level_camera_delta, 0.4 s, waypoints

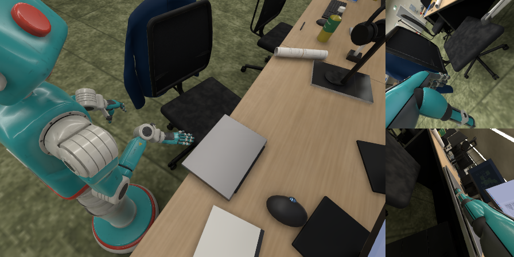R -20 692 392, 34 94 -2, 92 -33 19, 20, tips 37 69 49, 18 96 63, 2 101 67, -11 96 64, -26 82 55. L -265 627 475, -3 100 -5, -55 -6 -83, 63, tips 10 8 81, 14 -69 82, 3 -70 83, -8 -70 80, -19 -69 68. Camera 1414, 5 83 56, 100 -6 0

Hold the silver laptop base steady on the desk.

R515520535505530487501t500500500i500500500r500499500l500499501 L496502504500500500500
